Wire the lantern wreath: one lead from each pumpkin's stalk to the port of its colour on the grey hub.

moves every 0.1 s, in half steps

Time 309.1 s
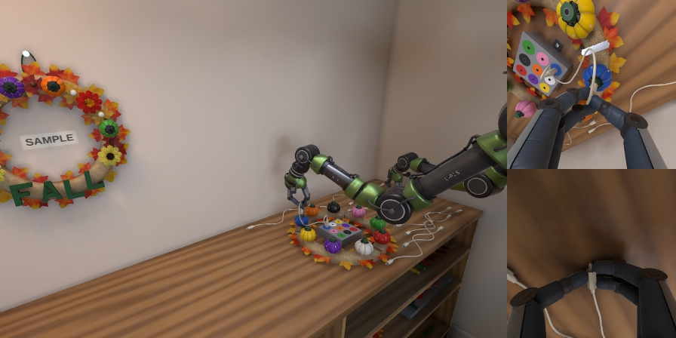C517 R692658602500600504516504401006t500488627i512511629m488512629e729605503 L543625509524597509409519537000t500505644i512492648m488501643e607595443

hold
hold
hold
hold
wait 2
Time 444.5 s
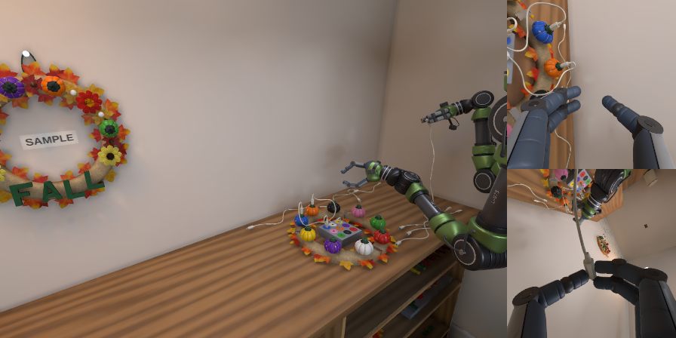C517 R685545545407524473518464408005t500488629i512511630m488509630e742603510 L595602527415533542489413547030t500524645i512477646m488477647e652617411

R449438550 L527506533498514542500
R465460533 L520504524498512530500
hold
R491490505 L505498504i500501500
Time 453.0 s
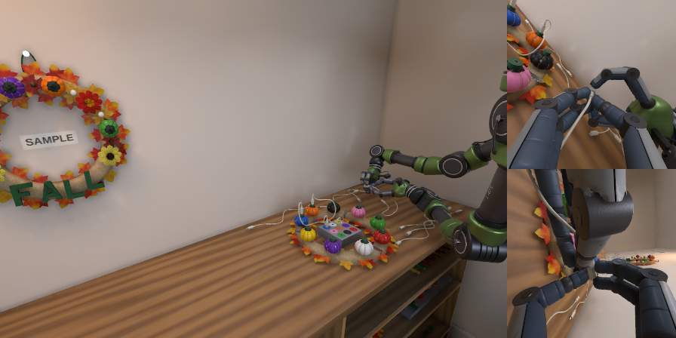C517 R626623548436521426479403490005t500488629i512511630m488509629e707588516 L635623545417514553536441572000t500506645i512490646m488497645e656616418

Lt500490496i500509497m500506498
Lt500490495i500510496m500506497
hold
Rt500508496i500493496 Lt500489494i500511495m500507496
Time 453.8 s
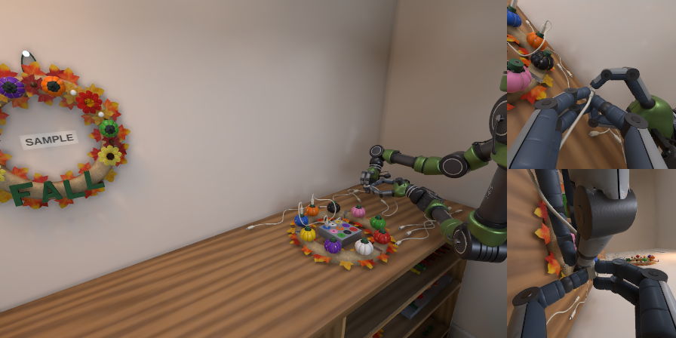C517 R626623548436521426479403490005t500488629i512511630m488509629e707588516 L635622545416514553536441573000t500508644i512489647m488494645e657616419

L499498497t500512501i500493500
L499498497t500505501i500496500
Lt500501500i500499500
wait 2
Lt500495500i500505500m500504500
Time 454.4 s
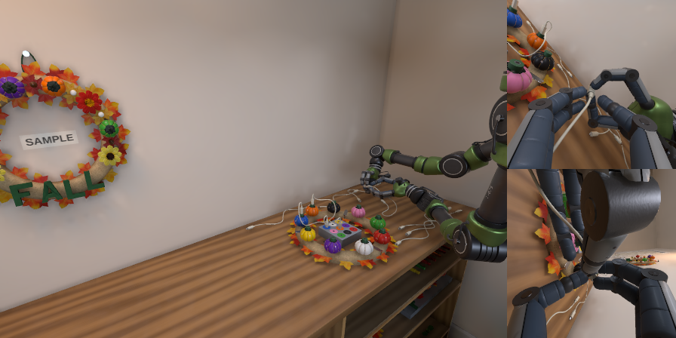C517 R626623548436521426479403490005t500488629i512511630m488509629e707588516 L635622545416514553536441573016t500517645i512484647m488484646e657616419

L501500498500502500500
Lt500495500i500505500m500504500
Lt500495500i500505500m500504500
Lt500495500i500505500m500504500
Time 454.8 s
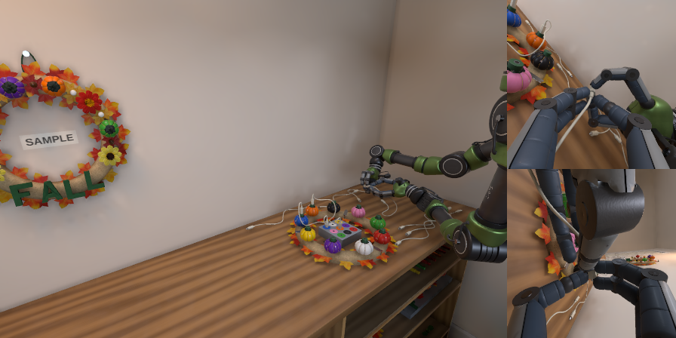C517 R626623548436521426479403490005t500488629i512511630m488509629e707588516 L635622545417514553536441573004t500511645i512490647m488489646e656616418

Lt500495500i500505500m500504500
Lt500495500i500499500m500505500
Lt500500499i500499499m500505500
Lt500501499m500505500
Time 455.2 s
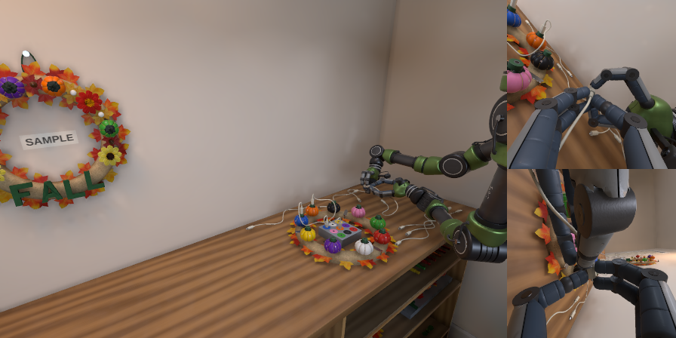C517 R626623548436521426479403490005t500488629i512511630m488509629e707587516 L635622545417514553536441572000t500508645i512489647m488494647e656616418

Lt500501500m500505500
Lm500505500
Lt500491496i500508497m500506497
Lt500480489i500516493m500513492
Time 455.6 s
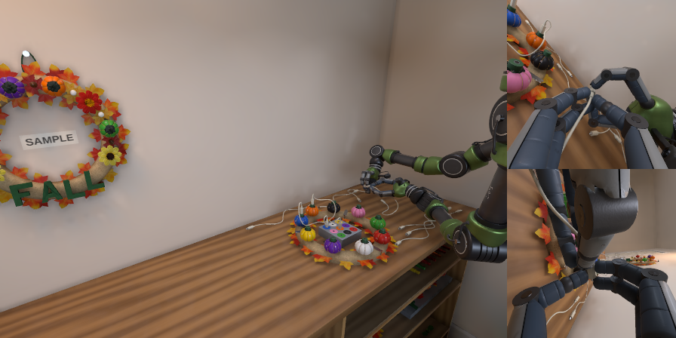C517 R626623548436521426479403490005t500488629i512511630m488509629e707588516 L635622545417514553536441572000t500508645i512490646m488499647e656616418

Rt500509495i500493497m500492495 Lt500474484i500521490m500518488
Lm500517490
Lt500482490i500517492m500512493
Lt500488494i500512495m500507497
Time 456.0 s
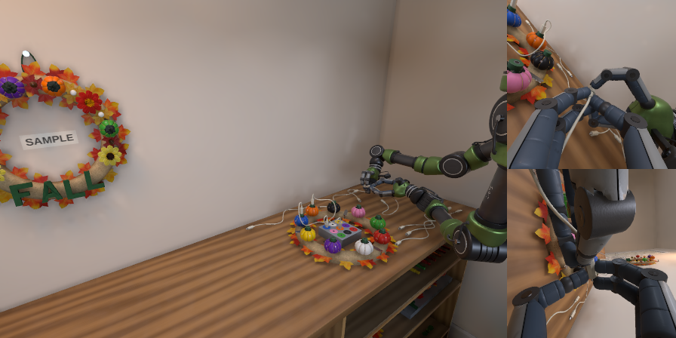C517 R626623548436521426479403490005t500488629i512512631m488509629e707588516 L635622545417514553536441573000t500505643i512491646m488501644e656616418

Lt500491496i500510496m500504498
Rt500507496i500495497m500494496
Rt500502499i500498499m500498499 Lm500506497
Rt500499500i500501500m500501500
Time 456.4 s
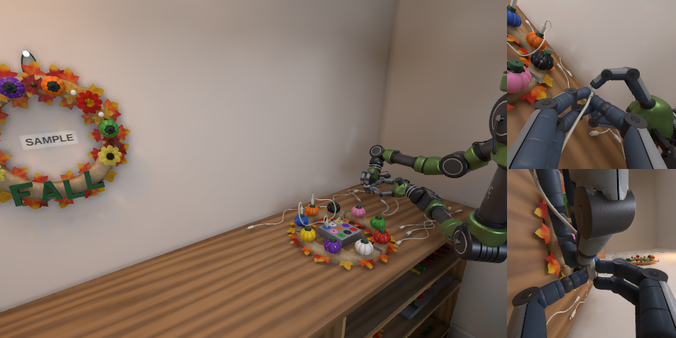C517 R626623548436521426479403490006t500488629i512512631m488509629e707588516 L635622545417514553536441573000t500505644i512491646m488500645e656616418

Rt500498500i500502500m500502500
Rt500497500i500503500m500504500
Rt500496500i500504500m500505500
Rt500493500i500506500m500507501
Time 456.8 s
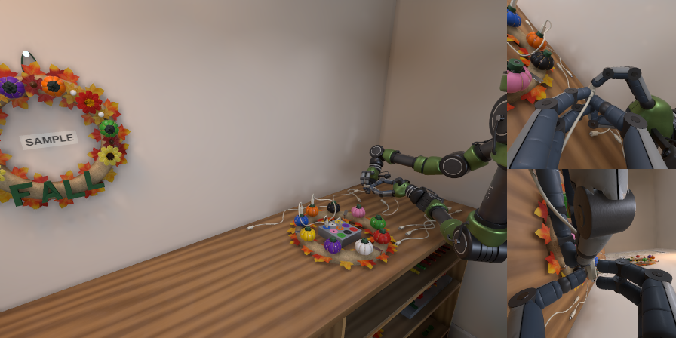C517 R626623548436521426479403490014t500484630i512516631m488513629e707588516 L635622545417514553536441572000t500505644i512491646m488500645e656616418

Rt500495500i500504500m500506501
hold
hold
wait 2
R504498502
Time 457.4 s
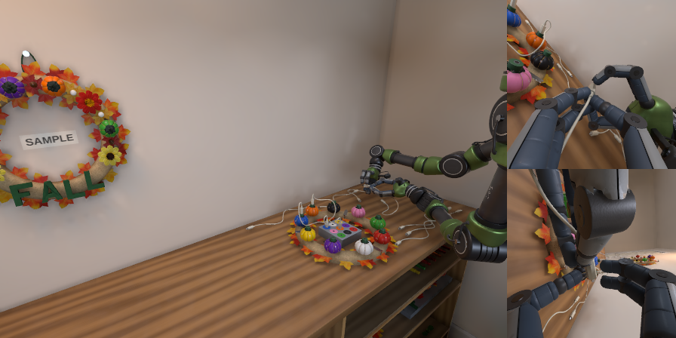C517 R626623548436521426479403490022t500480630i512519631m488518630e707588516 L635622545417514553536441572000t500505644i512491646m488500645e656616418

R522496520
R542494539504498502500 L498498495500498500500
R556494543513492499500 L494496478499494491500
R556496532524484499500 L486494460497490481500
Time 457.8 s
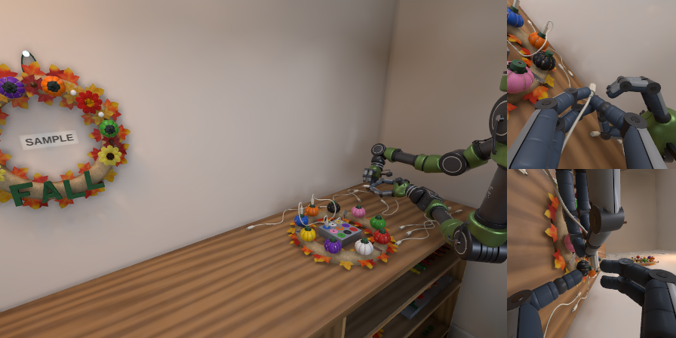C517 R631622552437522426480403488022t500480630i512519631m488518630e709586519 L635622544416515552535441573000t500505644i512491646m488500645e656616418

R548498515532478496500 L480490448495484470500
R540498503536474496500 L475490444493482465500
R533500499539472495500 L471486449493478460500
R529502497541472495500 L470488453492478458500t500489495i500511496
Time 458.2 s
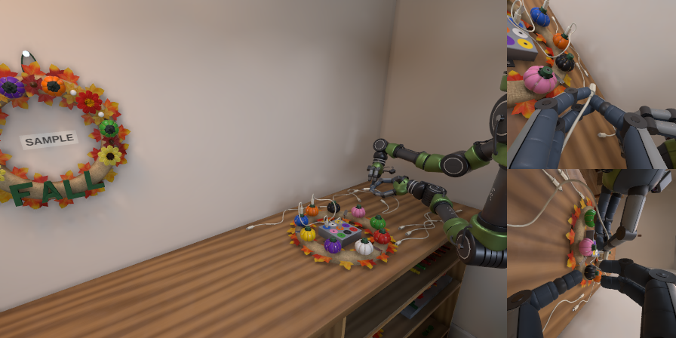C517 R638623554449540424481408465022t500480630i512519631m488518630e710588518 L631621535416534543515438577000t500505644i512491646m488500645e655617414

R526504494541470495500 L471488455492476456500
R525504491540470497500 L470488457491476453500
R524502490540470497500 L470486457491476453500t500488494i500512495m500508496
R524504490541472495500 L467486458491476453500t500487493i500513494m500509495
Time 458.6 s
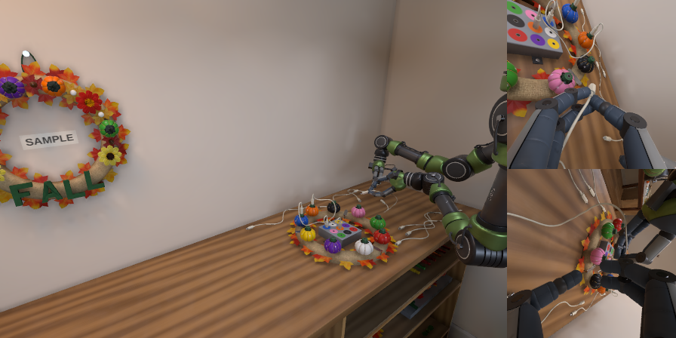C517 R643624554461557427487419443022t500480630i512519631m488518630e710591514 L626620528423556530489441580000t500505644i512491646m488500645e655617414

R522504490541472495500 L467486460491476455500
R521506487541472495500 L465488459491476455500t500486492i500514494m500510495
R521506487541470495500 L464488461491476453500
R521506487541470495500 L462488460493474454500
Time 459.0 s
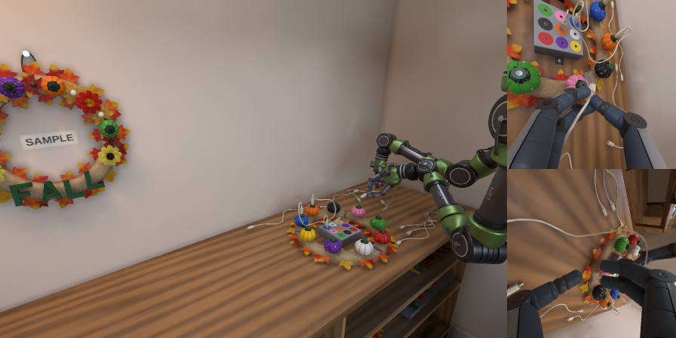C517 R646626553473573437496434425022t500480630i512519631m488518630e710595508 L621619522436575518465451580000t500505644i512491646m488500645e654617417

R521506487541470495500 L462488460493474454500
R521508485541472495500 L463490459492476456500t500485491i500515493m500511494
R520508484542472498500 L462490460491476455500
R520510484540472497500 L460492460491476455500
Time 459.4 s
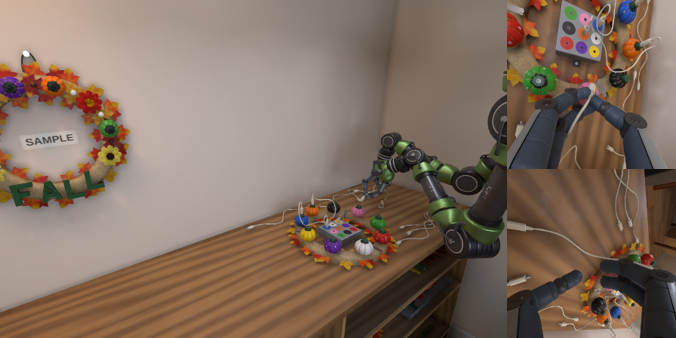C517 R649627551483585449506450414022t500480630i512519631m488518630e712600501 L616618517452587509446463576000t500505644i512491646m488501645e653616421

R520510484540470497500 L459492459491476453500
R520512484541470495500 L459494459491476453500t500483491i500516493m500512494
R520514482541472495500 L457496458493476454500t500482490i500517492
R520516482541472495500 L456498456492476456500m500512493
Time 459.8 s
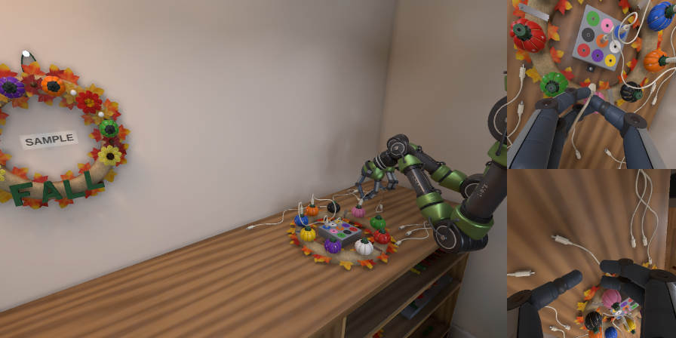C517 R653630549492595470521472406022t500480630i512519631m488518630e715606493 L609618509479598499428485568000t500505644i512491646m488501645e648614427

R520518482541472495500 L452502454492476456500i500518492m500512493
R520520482540472497500 L449506451492476456500t500481489
R520522482538472496500 L442516446492478458500i500518491m500513492
R520528482536474496500 L440528441494480463500t500480488i500519491
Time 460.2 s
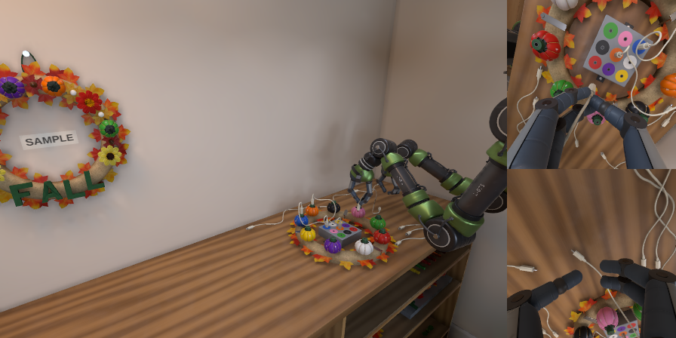C517 R656633547497599490535492407022t500480630i512519631m488518630e721611484 L601620502503600494419506558000t500505644i512491646m488501644e642613430

R520540482531478498500 L447548445496486474500
R518550484525484497500 L457564456m500514492
R514542488515490500500 L475554472t500479487i500520490
hold
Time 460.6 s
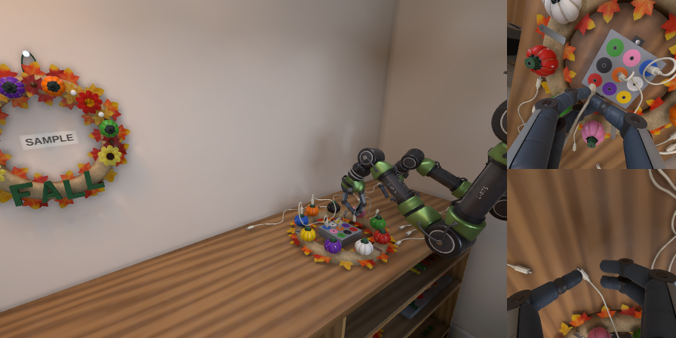C517 R658639546498600502543503410022t500480630i512519631m488518630e728614476 L595627495512599493417513554000t500505644i512491646m488502644e640614425

Lt500478486m500514491
Li500521489
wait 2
Li500521490
hold
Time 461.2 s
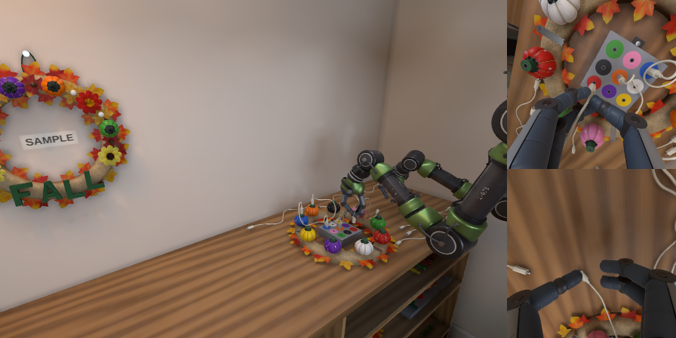C517 R658641545498600503544504410022t500480630i512519631m488518630e729615475 L594629495512599493417513554000t500505643i512491646m488502644e640614424

L503498499
R503498499 L504498500
hold
hold
R503500499
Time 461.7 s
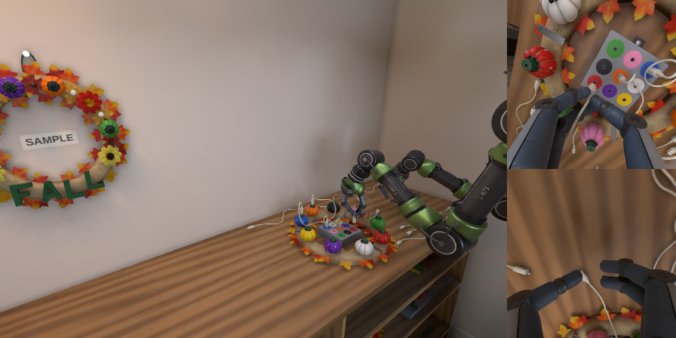C517 R659641545498600503544504410022t500480630i512519631m488518630e729615475 L595629495512599493417513554000t500505643i512491646m488502644e640614424

hold
hold
R486510503501488498500t500498500i500502500m500503501 L501514498509500499500
R470524505501476498500 L503528497519500497500
R451540508501468498500m500502500 L503534497
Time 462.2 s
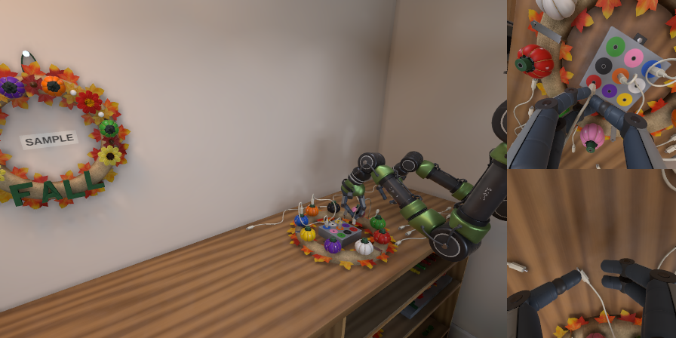C517 R657642546499600503548503412025t500478630i512520631m488520631e728615475 L595631495512599497417512555000t500505643i512491646m488502644e641615422

R442554509500466500500 L503530497512500498500
R445564507500476500500 L501524498
R454570507 L501520498
R471562503 L501514498
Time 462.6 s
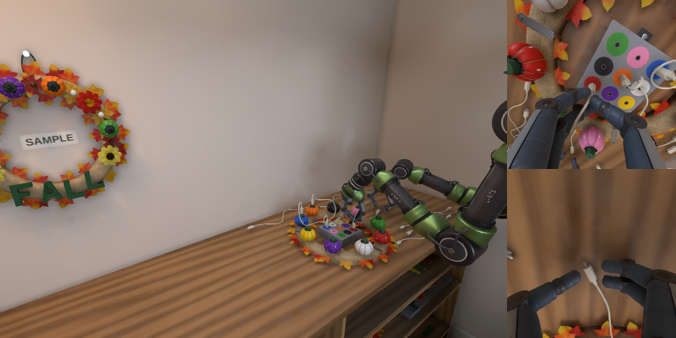C517 R648653547499600502560502420026t500478630i512521631m488521630e725613478 L595635495513599502417510555000t500505643i512490646m488502644e643616418

R485548500501498503500
R494530498
hold
R501508498
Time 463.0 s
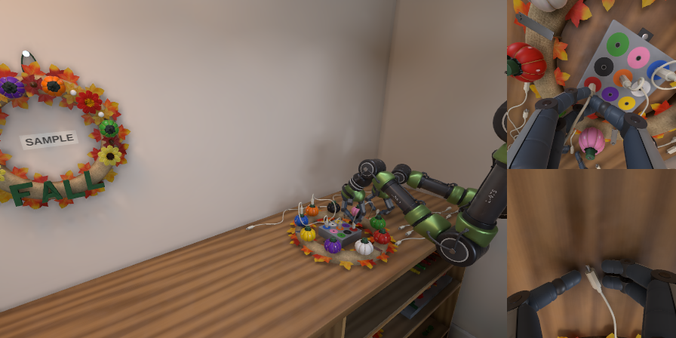C517 R646657547498600503561504421026t500478629i512521630m488521630e725613478 L595636495512599502417509555000t500505643i512490646m488502644e643616418

hold
hold
Rt500503501i500496501m500496501 L502512501
R502508501t500504501 L502520501
Rt500504500i500495500m500496500 L502528501
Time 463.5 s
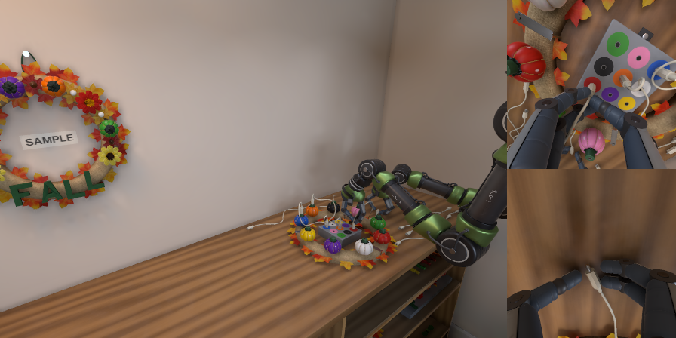C517 R646657548497600503561504421021t500480629i512519630m488518630e724613478 L595636495512599502417509555000t500504643i512490646m488502644e643616418

Rt500505500i500495500m500495500 L503534499
Rt500505500i500495500m500495500 L501532498
Ri500495500
Rt500504501i500496501m500496501 L501514498
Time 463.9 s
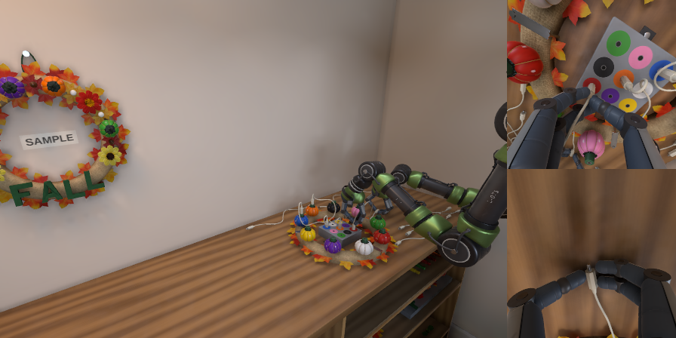C517 R646657548497600503561504421011t500485629i512513630m488514630e724613478 L595638495512599502417509555000t500504643i512489646m488502644e643616417

Rt500499501i500496501m500500501 L502506496
Ri500495500m500501500 L502500496
Rt500500501i500499500m500499500 L502496496
Rt500504499i500498499m500496499 L501494498
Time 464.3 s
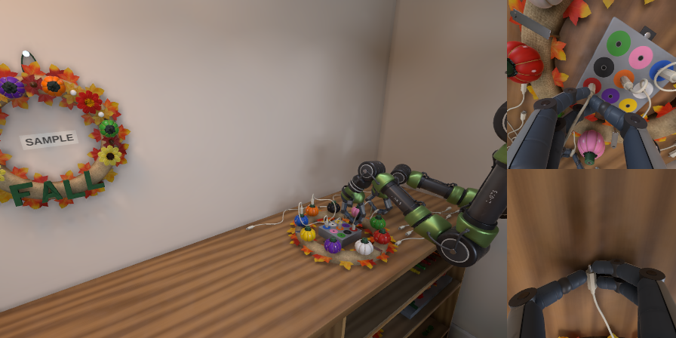C517 R646657548497600503561504421008t500486628i512510630m488513630e724613478 L595638495513599501417510555000t500504643i512490646m488502644e643616417

Rt500508496i500496497m500493497
Rt500510494i500493496m500492496 L501496498
R504506495
hold
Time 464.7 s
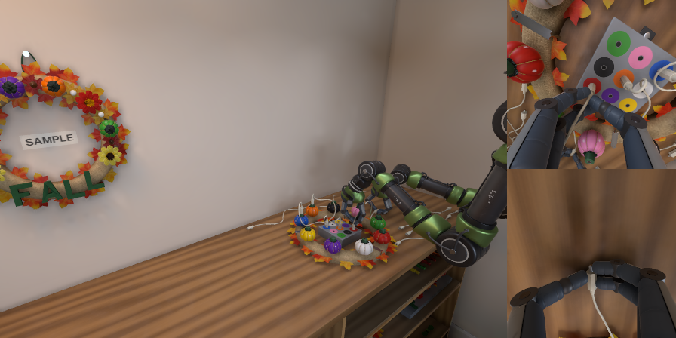C517 R646658548498600503561504421005t500488627i512509629m488511629e724613478 L595637495513599502417510555000t500504643i512490646m488502644e643616417

Rt500508496
R503500497 Lt500479488m500514492
R499478497499500502500 Lt500488493i500514493m500505496
R492450499500502504500 Lt500506500i500499498m500488501
R479426504504506517500 Lt500518502i500488500m500477502
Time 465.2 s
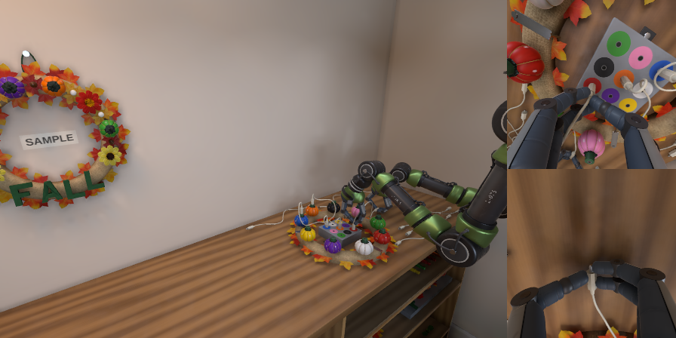C517 R645654548496600503560505420005t500488628i512509629m488512629e724613478 L595637495513599502417510555000t500506643i512489646m488497644e643616417

R469416507504510526500 L500492500t500521503i500486501m500478503
R465422507505514535500 L502468505t500515502i500488501
R462428508507516540500 L503442514i500495501
R461438510508516542500 L506416533501500498500t500501500i500499500
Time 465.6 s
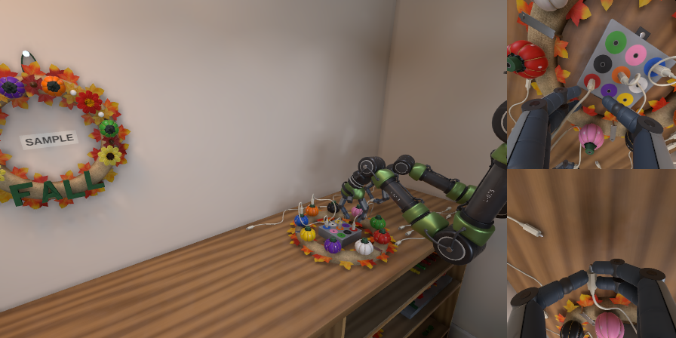C517 R639642549479597507553517417005t500488628i512509629m488512629e724613478 L595632496513599502417510555030t500524645i512477647m488478647e642616419

R459444509508516542500 L506404552500496494500m500499500
R459448509508518544500 L508400575504492486500
R459452509508518544500 L507404592506486476500
R459456509508518544500 L508412605509482469500
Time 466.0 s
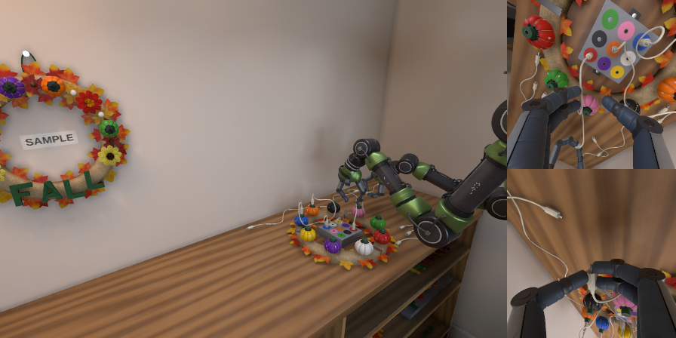C517 R632634551458590514539532413005t500488628i512509629m488512630e726614476 L596617508520598504416515551030t500524645i512477647m488477647e635611433

R459460509509518545500 L508422612511478463500
R459460509509518545500 L510432612512476460500
R460464507509518545500 L510442610513474458500
R460466507508518544500 L511450609513474458500
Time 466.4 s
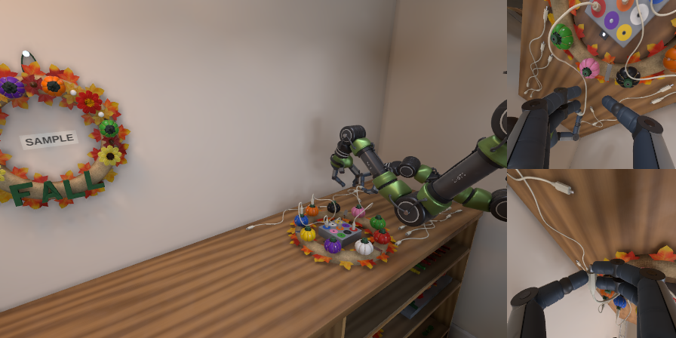C517 R625628553440576523521543412005t500488628i512509629m488512630e728615474 L598607526540591514415531542030t500524645i512477647m488477647e627602448

R460468507508516544500 L513458605513474458500
R460468507509516545500 L513464603513474458500
R460468507509516545500 L514472601513474458500
R463472506508516542500 L517480600512474460500
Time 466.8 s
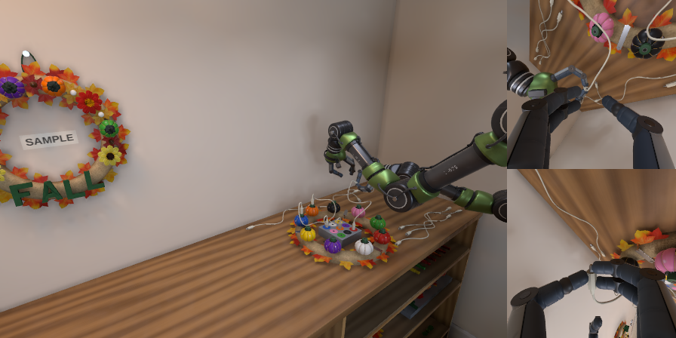C517 R618623555426559532502549413005t500488628i512509629m488512630e729615472 L600601543556578527418547533030t500524645i512477647m488477647e621593457

R464474504507514540500 L521490595512474462500
R466476503507514535500 L529508586512478466500
R471480503506512533500 L535524573510482472500
R480484500 L529524549
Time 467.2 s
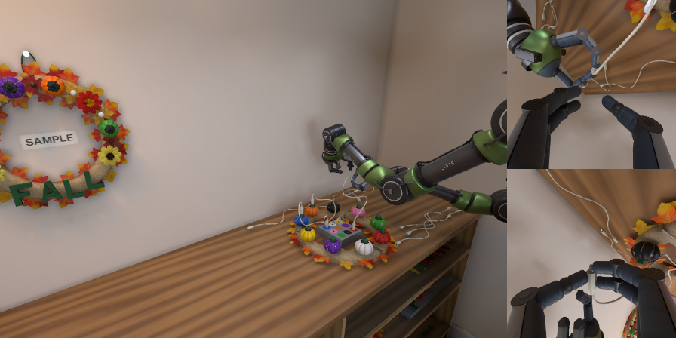C517 R612619556419543539486551415005t500488628i512509629m488512630e728615472 L604603557566565537425560527030t500524645i512477647m488477647e619589461

R491490501503504514500 L518514525504492491500
R498494499 L510504508
hold
hold
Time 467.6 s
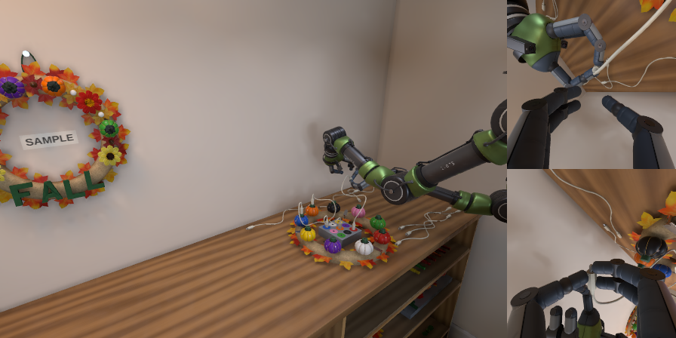C517 R612618556418540541483551416005t500488628i512509629m488512630e727615472 L605604559567563540426562526030t500524645i512477647m488477647e620589462

hold
L508518480500502504500t500496500i500504500m500504500
L515536463500504506500t500494498i500505498m500506498
L518540462499504508500t500497500i500503500m500503500
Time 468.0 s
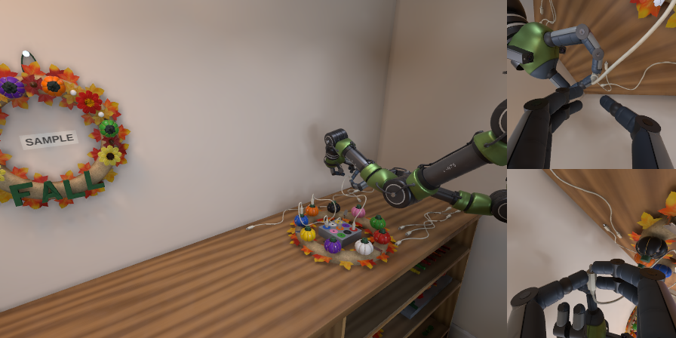C517 R612618556418540541483551416005t500488628i512509629m488512630e727615472 L607607556566565539425560526022t500520645i512481646m488481646e621591460

L515530474t500493498i500506498m500506498
L510516487t500486495i500511497m500511497
Lt500501501i500499501m500499501
L503502497i500496502
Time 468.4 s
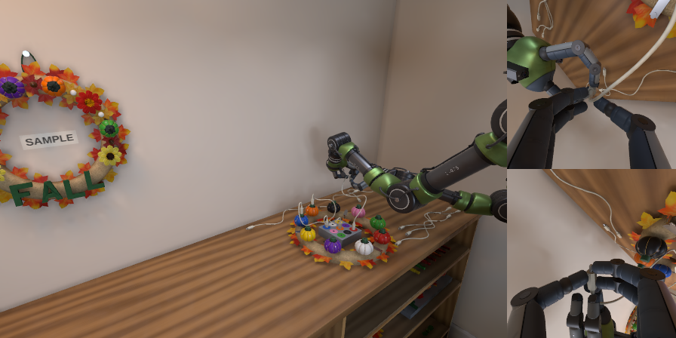C517 R612618556418540541483551416005t500488628i512509629m488512630e727615472 L608610554565566538424559527011t500514643i512485645m488486645e623594457

Lt500509503
hold
Lm500499500
Lt500496500i500504500m500505500
Li500505500m500506500
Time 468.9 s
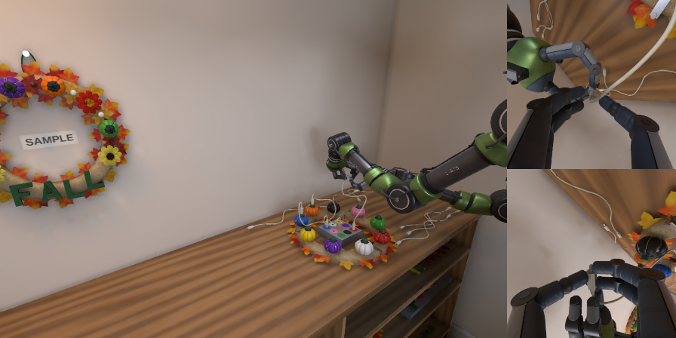C517 R612618556418540541483551416005t500488628i512509629m488512630e727615472 L608610554565566538424559527018t500518645i512483647m488483647e623594457

L503496497t500496500i500505500
Lt500496500i500505500m500506500
Lt500496500i500505500m500506500
Lt500496500i500505500m500506500
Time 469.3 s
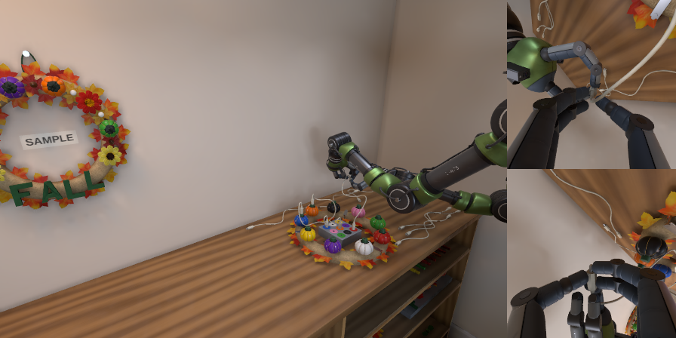C517 R612618556418540541483551416005t500488628i512509629m488512630e727615472 L608610554565566538424559527008t500514645i512488647m488489647e623594457

Rm500492496 Lt500496501i500505500m500506500
Lt500496501i500505500
Lt500495500i500505500
Lt500498499i500502499m500502499
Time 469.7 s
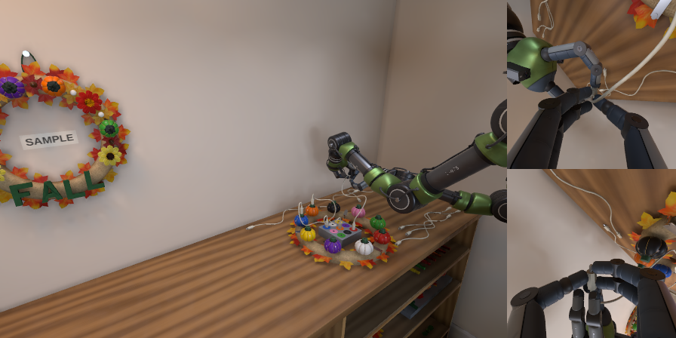C517 R612618556418540541483551416005t500488628i512509629m488512629e727615472 L608610554565566538424559527000t500509646i512492648m488495647e623594457

Lt500490495i500509496m500509496
Lt500481489i500516491m500516492
Lt500474484i500522488m500520489
hold
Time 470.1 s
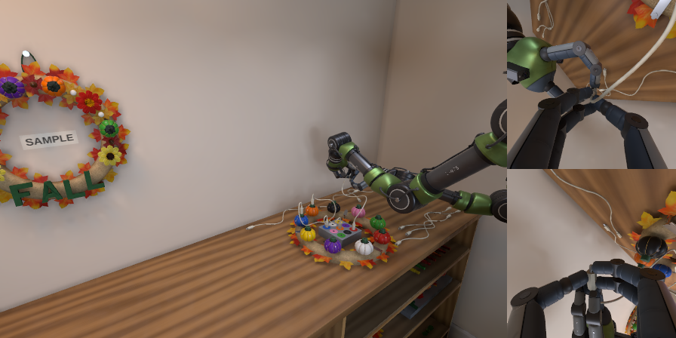C517 R612618556418540541483551416005t500488628i512509629m488512630e727615472 L608610554565566538424559527000t500507644i512493647m488502644e624594457

Lm500515491
hold
L501498498
Lt500477486i500521489m500513492
Lt500484491i500514493m500506496
Lt500499498i500501498m500492501
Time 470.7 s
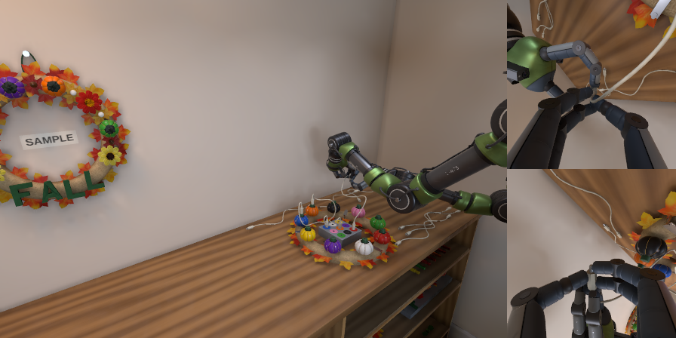C517 R612618556418540541483551416005t500488628i512509629m488512630e727615472 L608610554565566538424559527000t500507644i512493647m488502644e623594457

Lt500509501i500492500m500483502
Lt500511502i500491500m500484502
Lt500512502i500491500
Lt500505501i500496500
